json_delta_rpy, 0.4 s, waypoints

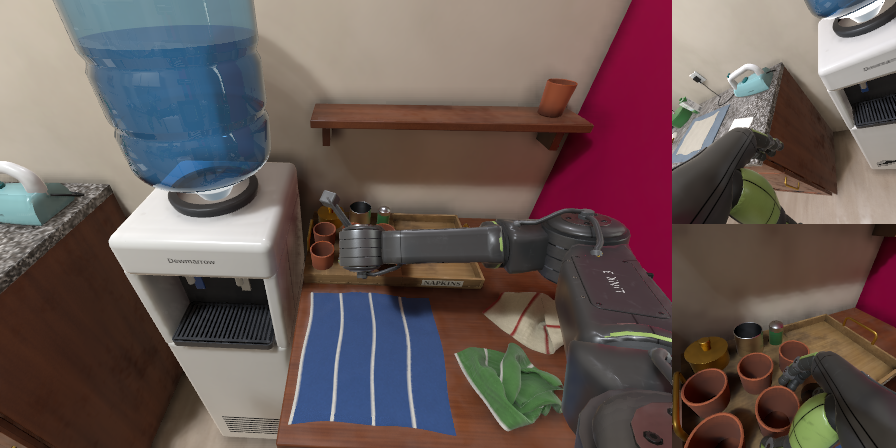R 532 -322 69, 52 10 -85, 21 -98 1, 61, tips 15 9 124, 23 85 125, 7 85 125, -10 40 66, -21 39 59. L 427 284 255, 0 0 -100, -100 0 0, 96, tips 15 12 123, 21 -106 124, 4 -106 125, -13 -107 122, -28 -104 102. Base. Head -28 38. Camera 98 -40 554, 69 -37 -62, -47 -88 0

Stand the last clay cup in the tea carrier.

{"right": {"position": {"x": 0.1, "y": 1.1, "z": 11.4}, "grip": 0.66, "thumb": {"thumb_x": -0.3, "thumb_y": -0.4, "thumb_z": 0.0}, "index": {"index_x": 0.0, "index_y": 1.0, "index_z": 0.0}, "middle": {"middle_x": 0.0, "middle_y": 1.0, "middle_z": 0.1}, "ring": {"ring_x": -0.1, "ring_y": 0.4, "ring_z": 0.0}, "little": {"little_x": 0.0, "little_y": -0.1, "little_z": 0.6}}, "left": {"position": {"x": 0.2, "y": 0.0, "z": -0.1}}, "head": {"pan": 0.0, "tilt": 0.1}}
